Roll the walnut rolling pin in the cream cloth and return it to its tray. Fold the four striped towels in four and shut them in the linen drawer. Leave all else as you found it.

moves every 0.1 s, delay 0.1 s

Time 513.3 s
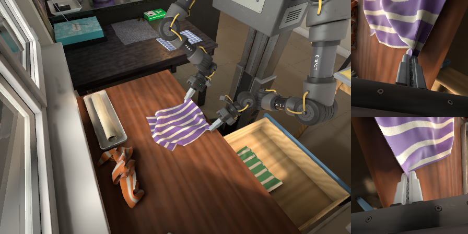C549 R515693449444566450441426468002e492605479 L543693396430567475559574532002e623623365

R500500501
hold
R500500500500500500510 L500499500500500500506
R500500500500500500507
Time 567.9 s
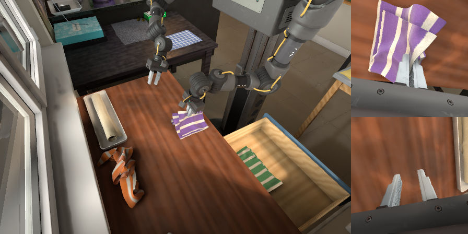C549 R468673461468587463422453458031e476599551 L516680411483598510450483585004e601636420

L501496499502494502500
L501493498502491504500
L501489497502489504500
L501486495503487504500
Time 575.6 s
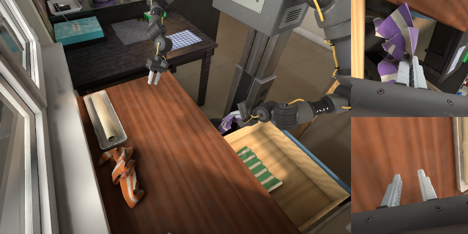C549 R468673461468587463422453458031e476599551 L572684413461572557467431564004e657615373

L504526493
L506525491
L506523490
L506519489
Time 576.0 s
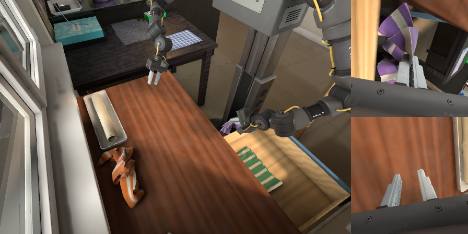C549 R468673461468587463422453458031e476599551 L573695410461572557467431564004e655617374

L506514489
L507509487
L507507486
L508505485
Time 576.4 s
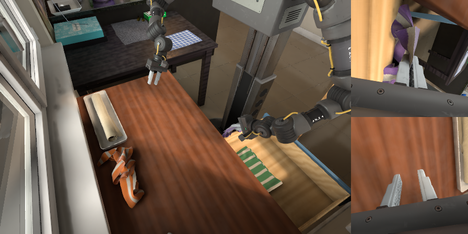C549 R468673461468587463422453458031e476599551 L576701406461572557467431565004e654618373

L508504484
L509503482
L509503480
L509502479501501500500
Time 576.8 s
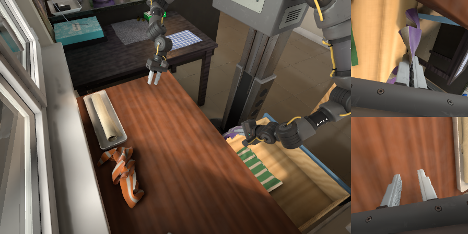C549 R468673461468587463422453458031e476599551 L579703399461572557467431565004e654616370

L509502480
L509501480500501499500
L510501481
L509500480
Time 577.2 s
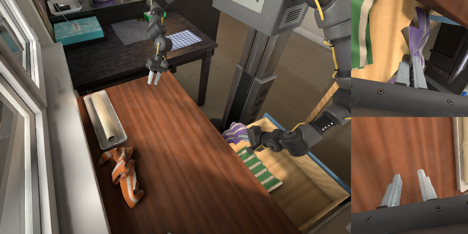C549 R468673461468587463422453458031e476599551 L583703391462572558467431564004e653614366

L509499479
L509498477499500500500
L510497477499500499500
L510497476499500499500
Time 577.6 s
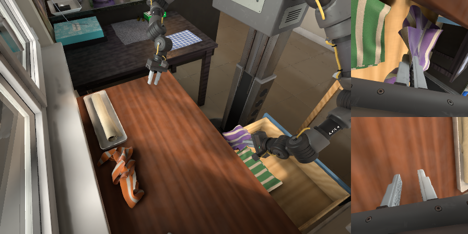C549 R468673461468587463422453458031e476599551 L586703382462572558467431565004e653611362

L510497476
L508497480499500500500
L507497483498500500500
L505497488
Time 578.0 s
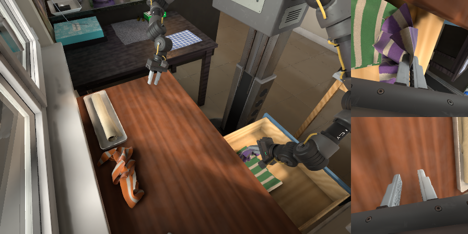C549 R468673461468587463422453458031e476599551 L590702373463573557466432565004e653608357

L504498491
hold
hold
hold
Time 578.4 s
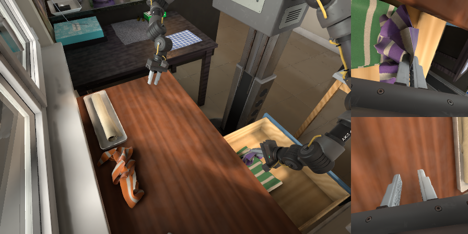C549 R468673461468587463422453458031e476599551 L592701369463574556467433566004e653606356

L500500500
hold
hold
hold
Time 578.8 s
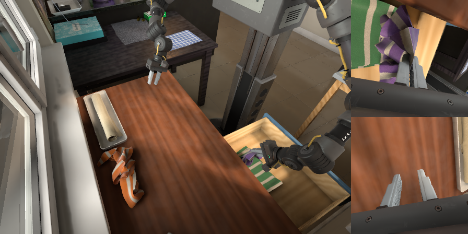C549 R468673461468587463422453458031e476599551 L592701369463574556466433566004e653606356

hold
L501501499
L502502497500500499500
L504504494
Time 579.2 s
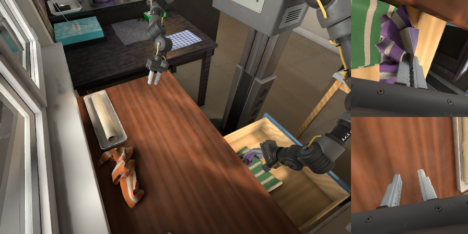C549 R468673461468587463422453458031e476599551 L592701369463574556466433566004e653606356

L505506492499500499500
L506507490
L506508489
L507509489
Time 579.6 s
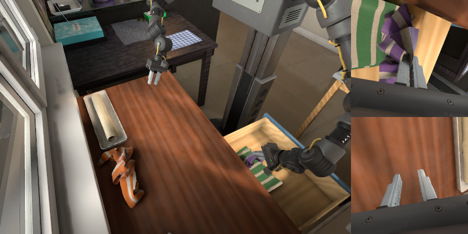C549 R468673461468587463422453458031e476599551 L594704366464575555466434567004e651606355

L506509489499500499500
L506509489
L506509488499500500500
L507510488499499500500
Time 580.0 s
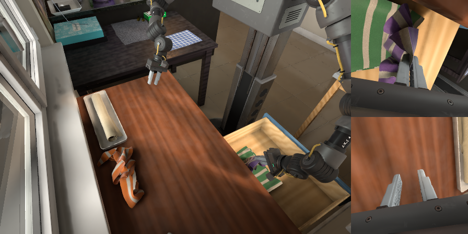C549 R468673461468587463422453458031e476599551 L596707362464576555465435567004e647607353

L507511487498499500500
L507512488
L506512487498500500500
L507513488
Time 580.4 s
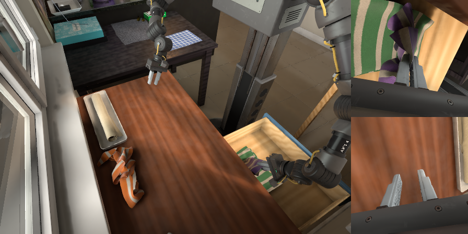C549 R468673461468587463422453458031e476599551 L599711357463576553464436568004e642609352

L507512488498499500500
L506511488
L506511489
L506511491499499500500
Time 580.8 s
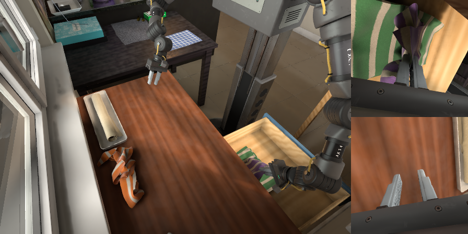C549 R468673461468587463422453458031e476599551 L602716352463577551464437569004e633611350

L506510489498499500500
L506509487498499500500
L506509486498500500500
L506510487498500500500
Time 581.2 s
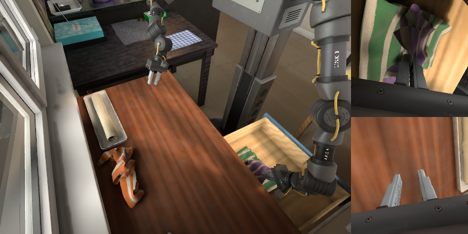C549 R468673461468587463422453458031e476599551 L604720348462578550464438569004e622613350

L506509489498499500500
L506508491498499500500
L505507492498499500500
L503505495
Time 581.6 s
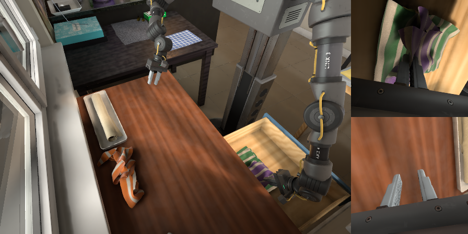C549 R468673461468587463422453458031e476599551 L606723343461579548463439570004e619615352

L502503496499500501500
hold
L501501499499500500500
hold
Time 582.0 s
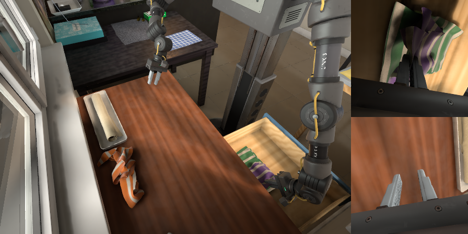C549 R468673461468587463422453458031e476599551 L607725341461579547464439571004e619616354

hold
hold
L500501500e504499499
L500502500500500500510e504499499
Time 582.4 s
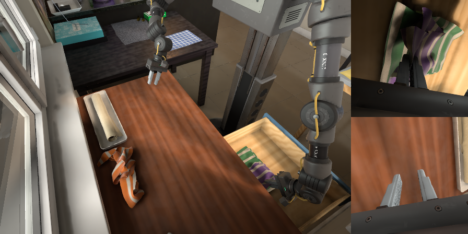C549 R468673461468587463422453458031e476599551 L607725341461579547463440571004e619616354

L501503500500500500503e503501501
L501503499500500500507e501503503
Le503500501
L500500500
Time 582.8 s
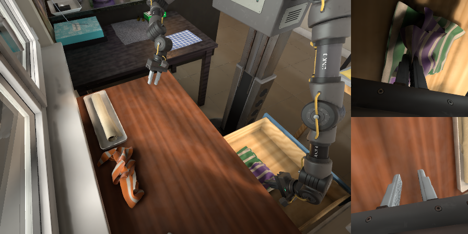C549 R468673461468587463422453458031e476599551 L607726341461579547463440571005e620617354

hold
L499500500500500501507
hold
L500499500500500500500
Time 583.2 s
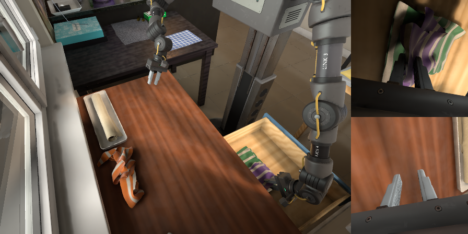C549 R468673461468587463422453458031e476599551 L607726341461579547463440571018e621616354

L501498499
L502497497499500500500
L504496495
L506494492499500499500
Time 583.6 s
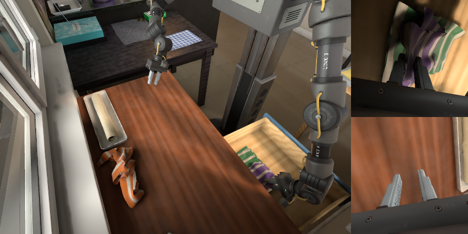C549 R468673461468587463422453458031e476599551 L608725340461579546463440571018e622615353

L507493490499500499500
L507492489
L508491488499500500500
L508490488499500499500
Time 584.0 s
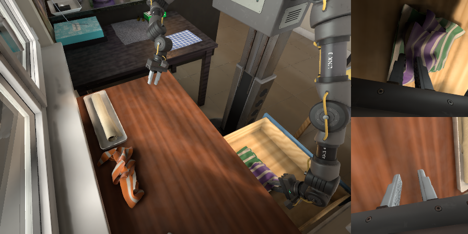C549 R468673461468587463422453458031e476599551 L610723337461580545463441572018e624613350

L509490489498500499500
L507490490
L507489492499500500500
L504489494499500500500
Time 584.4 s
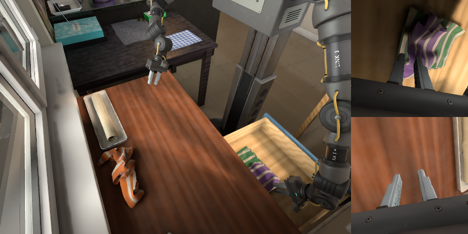C549 R468673461468587463422453458031e476599551 L614719332462582544462443573018e627608346

L504488495499500499500
L502487497499500499500
L502485498
L501484498499500499500
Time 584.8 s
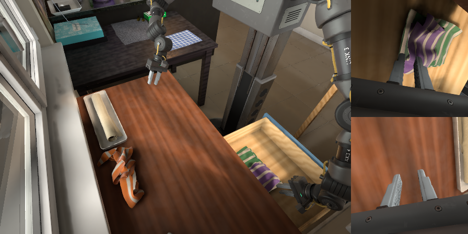C549 R468673461468587463422453458031e476599551 L615714330463583542462445574018e633602342

L501485498
L501485499499500500500
L501489500499500500500
L500492499
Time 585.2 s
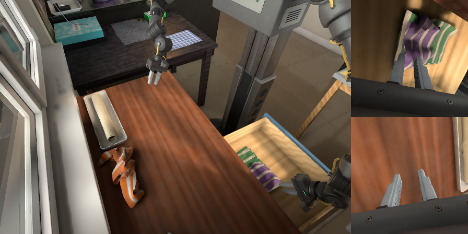C549 R468673461468587463422453458031e476599551 L615708329463583541461446575018e641594338

L500496500
L499498500500500500500
hold
hold
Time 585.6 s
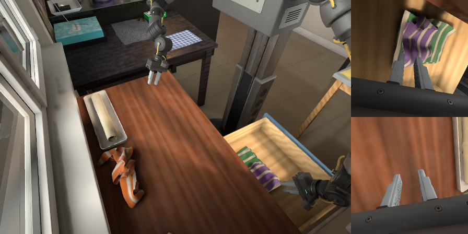C549 R468673461468587463422453458031e476599551 L615706329464584540461447575018e643591337

hold
L500500503498500499506
L500501505496500498513
L500501509494500497500
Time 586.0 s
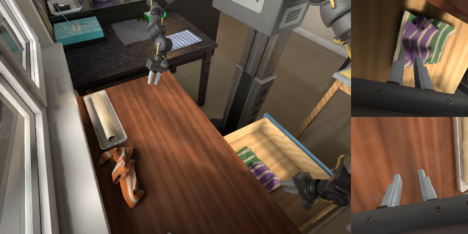C549 R468673461468587463422453458031e476599551 L615706330464585539461448576018e644591337

L498500512493500496512
L497499515492500496500
L496499516491500496507
L496500517491500496500
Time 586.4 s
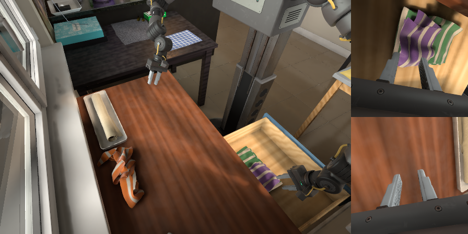C549 R468673461468587463422453458031e476599551 L614706334469590530458459581043e650586337

L496501517492500496506
L496501517492500496500
L497501516492500496505
L496502514492500496500
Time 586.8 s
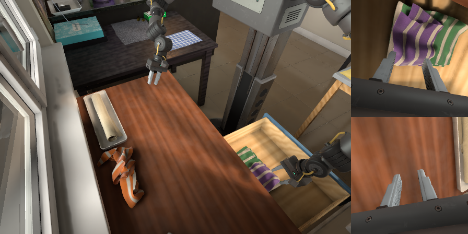C549 R468673461468587463422453458031e476599551 L613707341474595519456471585055e654583338

L497504513493500496505e499502501
L496506513493500496500
L495508512492500496505
L496511513492500496500
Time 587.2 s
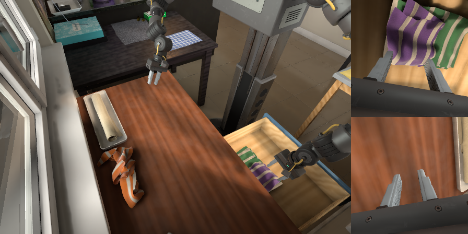C549 R468673461468587463422453458031e476599551 L611708346480598509455483587065e655584339

L496513513493500496505
L497514511493500497500
L496514510493500497505
L498513508494500497500
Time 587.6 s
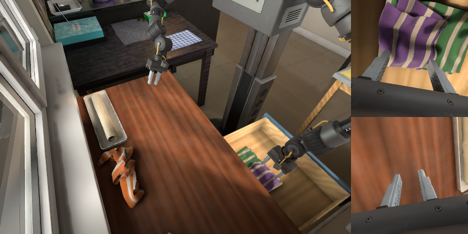C549 R468673461468587463422453458031e476599551 L610714351485599499454494589075e654590342

L498512505495500497500
L500512502
L500512500
L500513500
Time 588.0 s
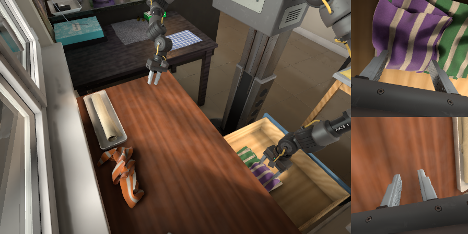C549 R468673461468587463422453458031e476599551 L609719353488599494454500589075e652596346

L500514500
L500514500
L500513500
L500511500
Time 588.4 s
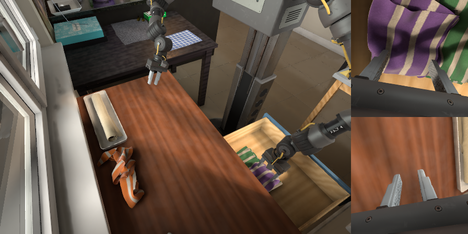C549 R468673461468587463422453458031e476599551 L609724353488599494454500589075e651600348

L500510500
L500507500
L500505501
L500502500
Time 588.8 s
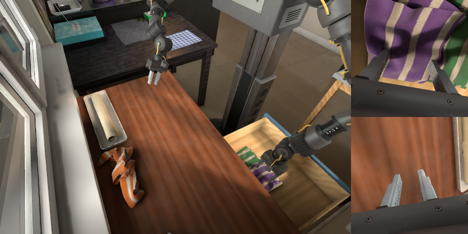C549 R468673461468587463422453458031e476599551 L609728353488599494454500589075e649604350

hold
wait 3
L500501500
L500503499
L500504499
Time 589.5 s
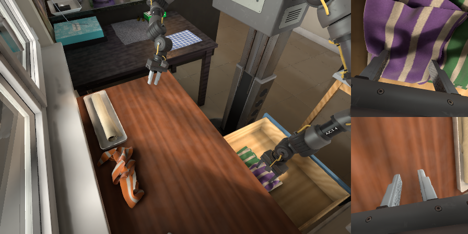C549 R468673461468587463422453458031e476599551 L609728353488599493454500589075e649604351

L500504500
L500504500
L500505500501500501500
hold
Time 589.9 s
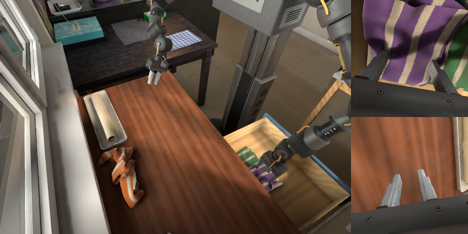C549 R468673461468587463422453458031e476599551 L609730352488599493454500589075e648605351

hold
L500500500
L500500500500500500500
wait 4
L500498501
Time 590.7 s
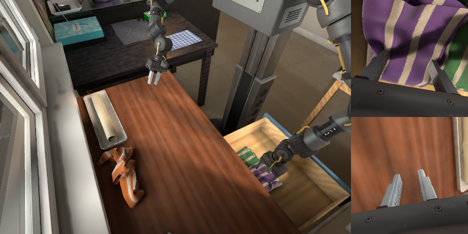C549 R468673461468587463422453458031e476599551 L609730352487599494454500589075e648605352

L500495501501500501500
L500491500
L500487500502500502500
L500482500502500502500
